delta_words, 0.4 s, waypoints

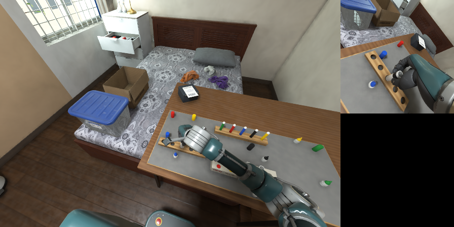R 62 577 323, 0 100 0, -14 0 99, 15, tips 15 31 125, 24 61 126, 6 62 126, -10 40 66, -22 39 59. Base. Camera 1445, 0 75 66, 100 0 0

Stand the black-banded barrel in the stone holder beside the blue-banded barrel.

R right 23 up 79 near 9 cw 2 close 15t501515496i499495498m500495497r500500496l501500497
